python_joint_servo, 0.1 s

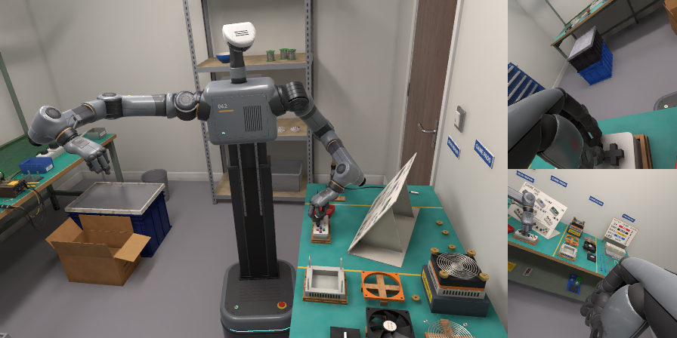R joints 45 95 -44 70 -39 89 108, 501 -417 435, -12 15 -98, 43 90 8, 0, tips 24 44 80, 24 48 124, 6 44 75, -13 40 67. L joints -39 30 13 110 -102 75 87, 265 290 61, 3 -5 -100, -35 94 -6, 10, tips 16 -34 123, 25 -60 124, 6 -61 124, -14 -43 57. Torso joints 768. Base. Camera 1527 119 910, -90 -5 -44, -2 100 -8
right.servo_j([0.789, 1.651, -0.773, 1.227, -0.684, 1.559, 1.887])
right.gripper.move(0.000)
right.move_thumb(0.024, 0.044, 0.080)
right.move_index(0.024, 0.048, 0.124)
right.move_middle(0.006, 0.044, 0.075)
right.move_ring(-0.013, 0.040, 0.067)
left.servo_j([-0.672, 0.518, 0.230, 1.915, -1.788, 1.305, 1.523])
left.gripper.move(0.010)
left.move_thumb(0.016, -0.034, 0.123)
left.move_index(0.025, -0.060, 0.124)
left.move_middle(0.006, -0.061, 0.124)
left.move_ring(-0.014, -0.043, 0.057)
torso.move(0.768)
base.move(0.000, 0.000, 0.000)

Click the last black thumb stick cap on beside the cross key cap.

right.servo_j([0.788, 1.651, -0.773, 1.228, -0.684, 1.558, 1.887])
right.move_thumb(0.023, 0.044, 0.080)
right.move_index(0.024, 0.047, 0.124)
right.move_middle(0.006, 0.044, 0.076)
left.gripper.move(0.017)
left.move_thumb(0.016, -0.029, 0.123)
left.move_index(0.025, -0.065, 0.124)
left.move_middle(0.006, -0.066, 0.124)
left.move_ring(-0.014, -0.042, 0.059)
